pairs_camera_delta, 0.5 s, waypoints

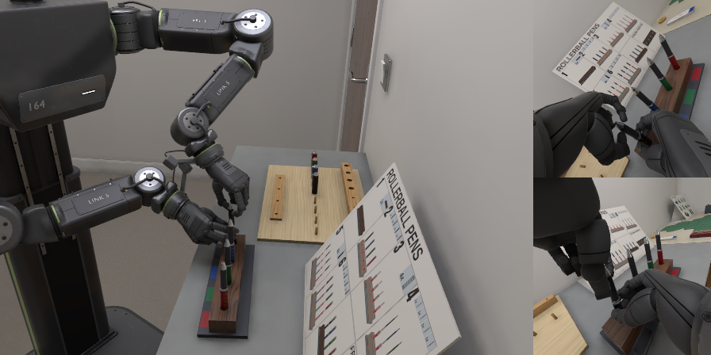R -77 116 948, 79 36 50, 32 45 -83, 7, tips 12 29 104, 20 48 105, 5 50 105, -9 36 47, -18 35 43. L -72 75 926, 7 89 46, -85 -19 49, 5, tips 9 -27 90, 22 -51 92, 6 -38 58, -8 -35 52, -18 -34 47. Base. Camera 616, 2 -89 -46

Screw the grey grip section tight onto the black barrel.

R: position x=-1 y=+0 z=-1 grip=-7 thumb thumb_x=+1 thumb_y=+18 thumb_z=-7 index index_x=-2 index_y=-10 index_z=-4 middle middle_x=+0 middle_y=-9 middle_z=-4 ring ring_x=+0 ring_y=-1 ring_z=-1 little little_x=+0 little_y=+0 little_z=+0 | L: position x=+0 y=+0 z=+0 grip=-5 thumb thumb_x=+8 thumb_y=-13 thumb_z=-5 index index_x=-4 index_y=+14 index_z=-6 middle middle_x=+0 middle_y=+0 middle_z=-1 little little_x=+0 little_y=+0 little_z=+0 | base forward=+0 left=+0 turn_left=+0.0
